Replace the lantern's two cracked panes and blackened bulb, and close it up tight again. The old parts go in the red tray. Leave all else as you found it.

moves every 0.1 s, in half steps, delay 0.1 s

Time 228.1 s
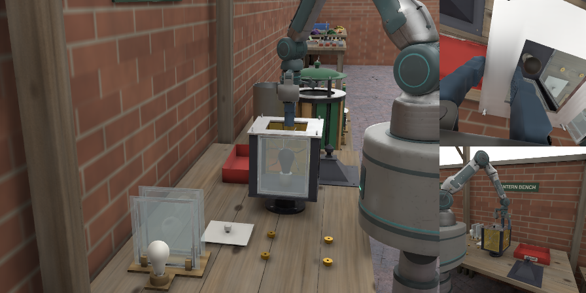C517 R557608650500600500478500402049e592466605

R501442498
R501436498
R500428498
R494424493
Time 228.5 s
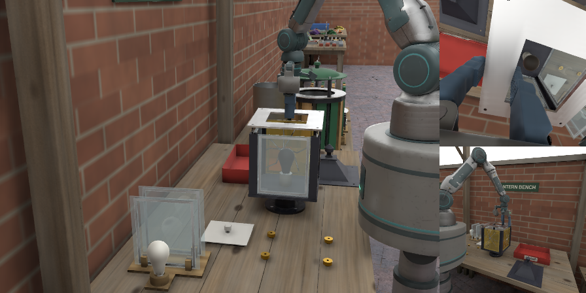C517 R557598650500600501479501402049e596461599

R480416482
R464416465
R447430436
R439452409
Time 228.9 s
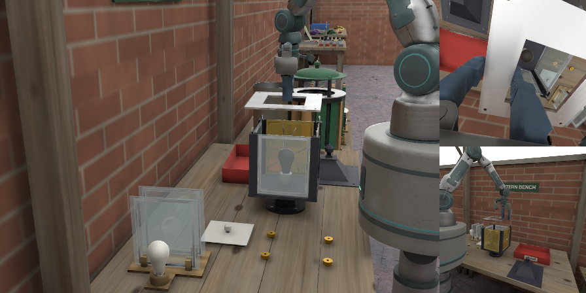C517 R552582646500600501478501402049e600455589

R444476390
R456490379
R473504371
R484512368
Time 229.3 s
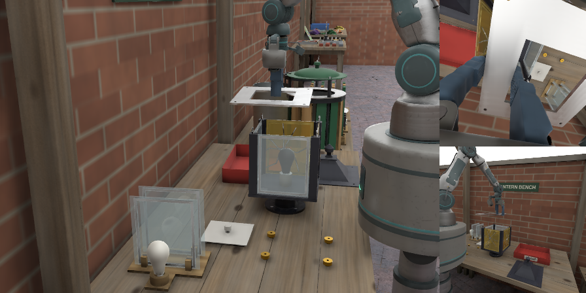C517 R541579624501600502478503402049e599452578

R497524369
R506534373494498501500
R516546380
R526558386494500501500
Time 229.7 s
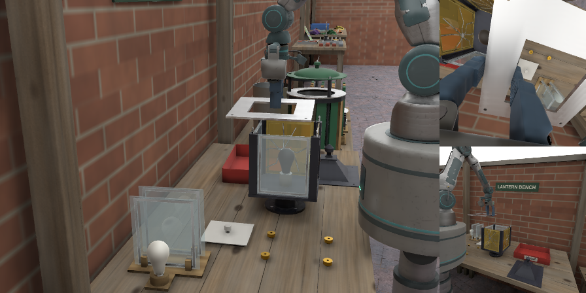C517 R540584602500600503479503402049e600451571

R533574399
R538586414
R540600433
R540608450
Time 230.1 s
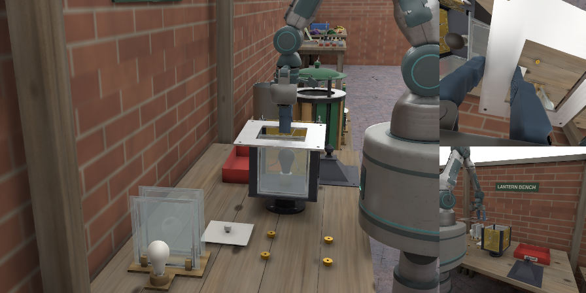C517 R546598581500600502478502402049e593452567

R538616469
R533620484
R530624497
R526624506
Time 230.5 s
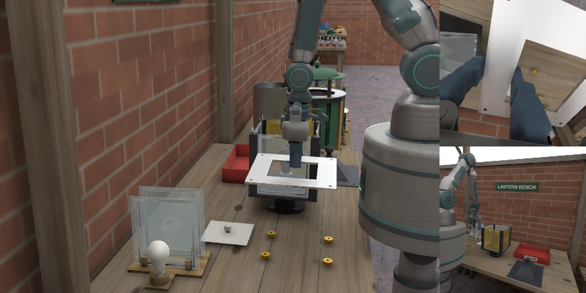C517 R552622574500600501479501402049e572464570

R523622513
R517620513
R513618511
R508610510
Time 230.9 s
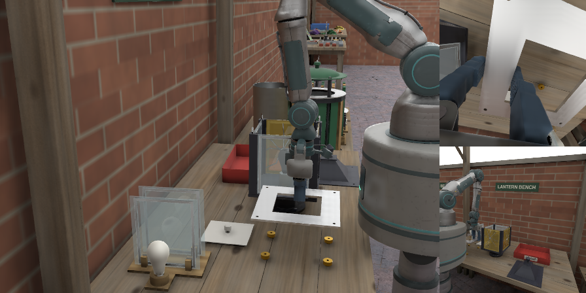C517 R557651576500600501479501402049e545496580

R505588505
R502562502
R502538500
R502522500
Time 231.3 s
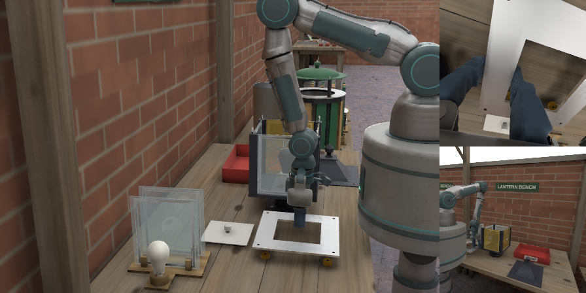C517 R557669577500600501479501402049e538513583

R502514500
R502512500
R502512500
R500512500
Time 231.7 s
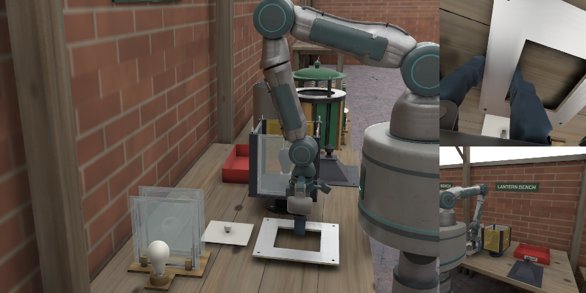C517 R557673577500600501479501402049e537517584

hold
hold
hold
hold
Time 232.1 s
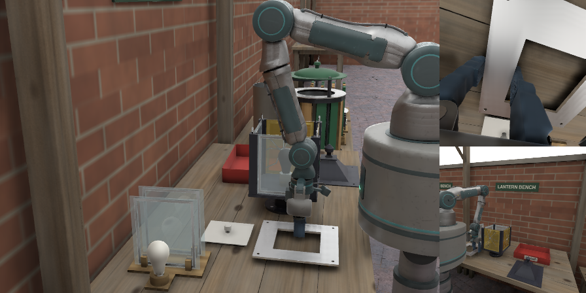C517 R557674578500600500479500402049e537517585

R502494500
hold
hold
R502496500
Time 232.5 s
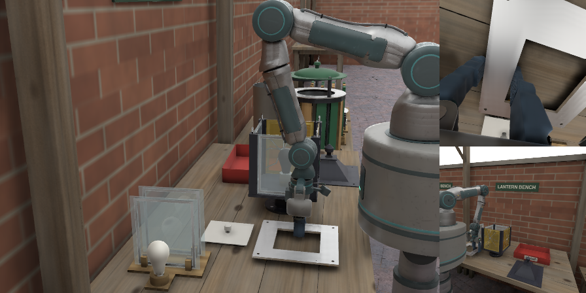C517 R557674578500600500479500402049e536517585

hold
R502494500500500500500
hold
hold
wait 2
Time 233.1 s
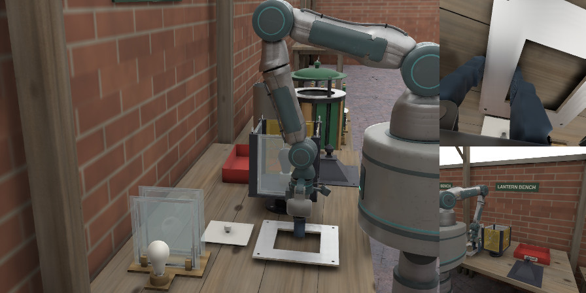C517 R557674578500600501479501402049e536517584

R502498500498500500514
hold
hold
hold
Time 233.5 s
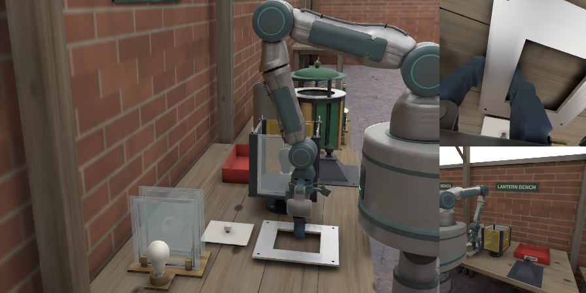C517 R557674578500600500479500402055e537517585

hold
hold
R502500498
R501502494
R500504492
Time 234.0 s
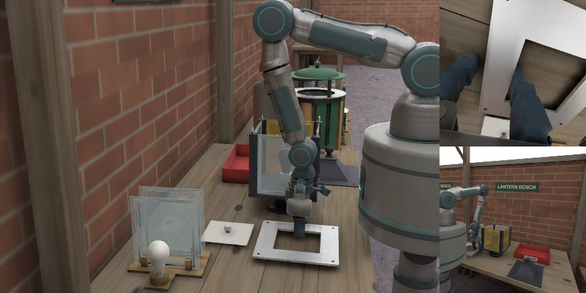C517 R557675577500600500479500402064e536518584

hold
hold
R502498500
hold
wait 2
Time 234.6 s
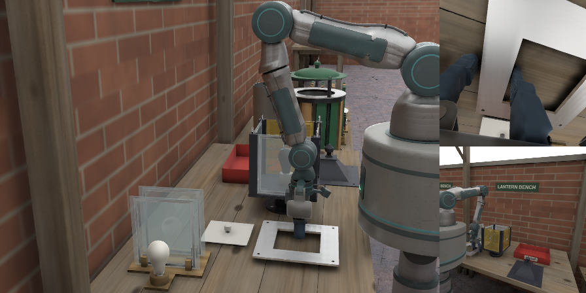C517 R557675576500600500479500402064e536518583

hold
R502498502
hold
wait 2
R502478502
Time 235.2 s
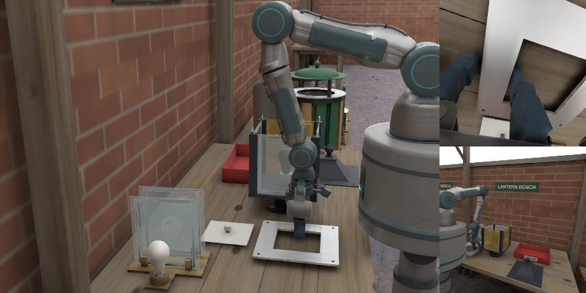C517 R557675577500600500479500402064e536518584

R502452500
R500418498
R499394496
R498376492
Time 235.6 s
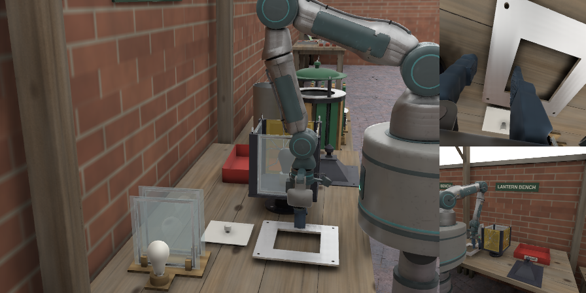C517 R557664577500600500479500402064e539509583

R497370488
R492368483
R487368480
R479370478
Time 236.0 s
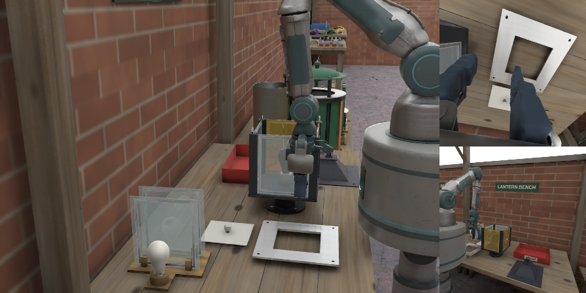C517 R555635574500600500479500402064e559475573

R468374475
R447384467
R433394458
R421404448
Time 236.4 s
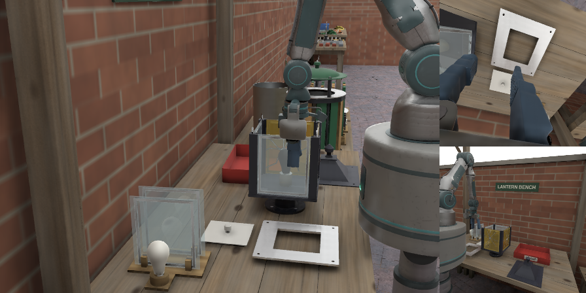C517 R546612567500600501479501402064e580458563

R415408443
R416410439498498500500
R420410438
R434410443
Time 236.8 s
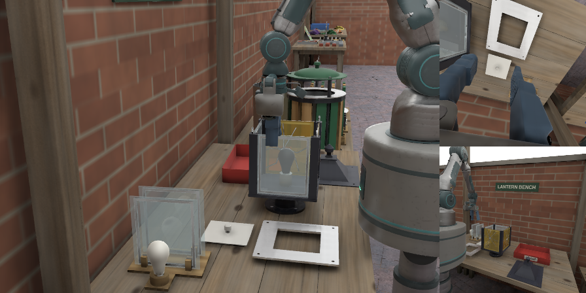C517 R529594556500600501479501402064e588454556

R447414452
R466428468
R482448483
R495472495
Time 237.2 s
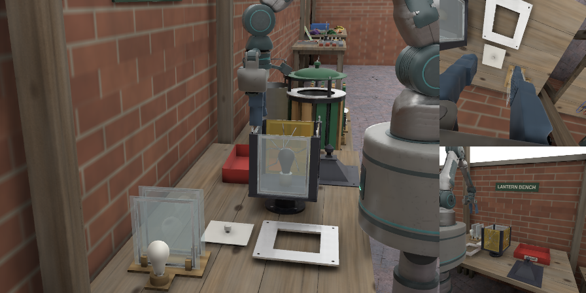C517 R521580548500600501479501402064e593452554

hold
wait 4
R504498501
hold
hold
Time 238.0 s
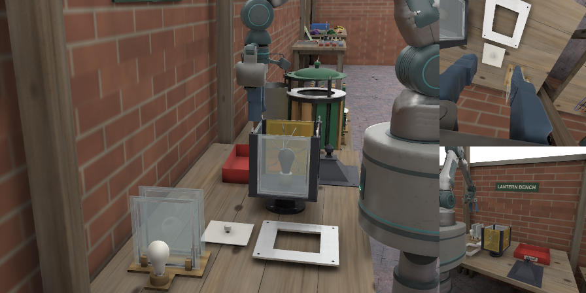C517 R521578548500600500479500402064e593452554

hold
B500498500
B500490500
B500479500
B500468500
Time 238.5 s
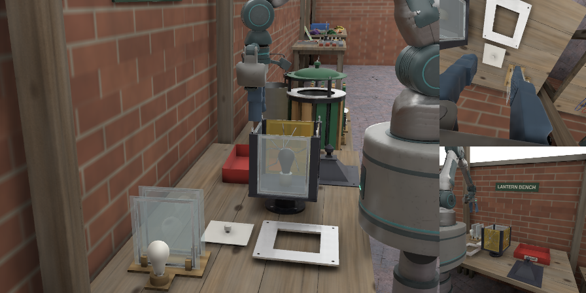C517 R522579550500600501479501402064e594452555

B500458501
B501448501
R502498502 B501440501
B500435500
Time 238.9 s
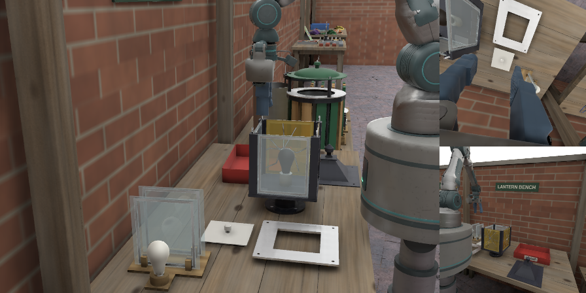C517 R529578570500600500479500402064e602452576

B500431500
B500428501
B501427501
B500428501
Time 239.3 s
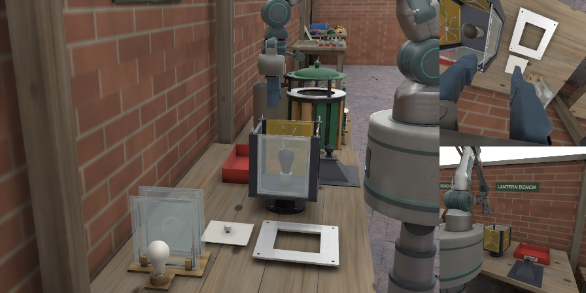C517 R538578593500600500480500402064e609452595

B500432500
B500437500
B501444500
B501452501
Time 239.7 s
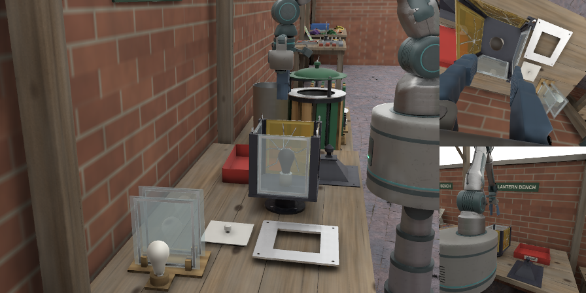C517 R549578621500600500480500402064e621452626

B500462501
B500472500
B500484500
hold
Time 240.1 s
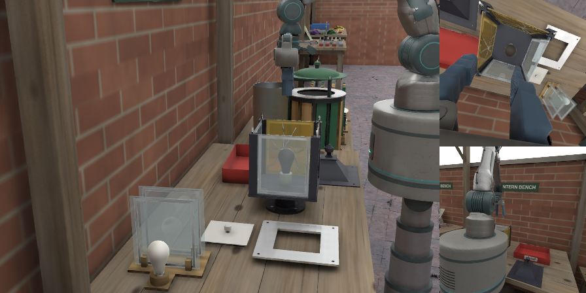C517 R553578632500600500480500402064e624452637

hold
hold
hold
hold
